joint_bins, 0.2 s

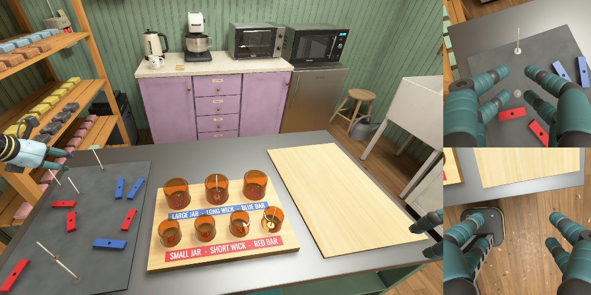R joints 80 118 -51 140 -69 94 -61, 283 -380 233, 20 -1 -98, -4 -100 0, 76, tips 19 -46 131, 19 46 131, -19 46 131, -19 -47 131. L joints 113 75 -117 85 -79 49 -99, 595 444 148, 58 -16 -80, -26 -97 0, 17, tips 19 16 131, 19 -16 131, -19 -16 131, -19 17 131. Torso joints 715. Base. Camera 138 -3 547, 78 -3 -62, -4 -100 0

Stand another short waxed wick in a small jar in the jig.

128 128 128 128 128 128 128 175 128 128 128 128 128 128 128 128 128 128 128 128 132 126 114 128 131 118 127 39 128 128 128 128 128 128 128 128 128 128 128 128 127 128 128 128
